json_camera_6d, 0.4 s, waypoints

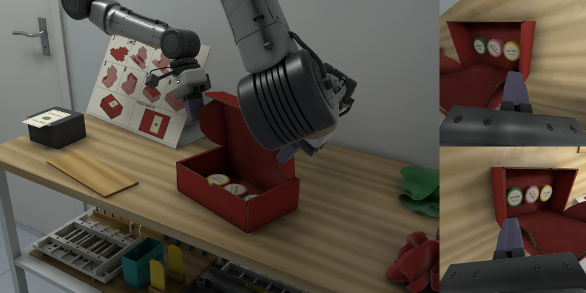R 133 15 1055, -38 69 62, -71 -64 28, 0. L -55 -74 1252, 22 98 0, -43 10 90, 0. Base. Camera 1472, 0 -91 -42
{"right": {"position": [0.133, 0.015, 1.055], "rotation": [-0.590, 0.337, -0.734, -0.714, -0.643, 0.279], "gripper": 0.000}, "left": {"position": [-0.055, -0.074, 1.252], "rotation": [-0.876, 0.197, -0.440, -0.428, 0.102, 0.898], "gripper": 0.000}, "base": [0.000, 0.000, 0.000]}

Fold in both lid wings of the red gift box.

{"right": {"position": [0.136, 0.005, 1.058], "rotation": [-0.746, 0.278, -0.605, -0.589, -0.699, 0.405], "gripper": 0.000}, "left": {"position": [-0.047, -0.082, 1.251], "rotation": [-0.751, 0.276, -0.600, -0.582, 0.150, 0.799], "gripper": 0.000}, "base": [0.000, 0.000, 0.000]}
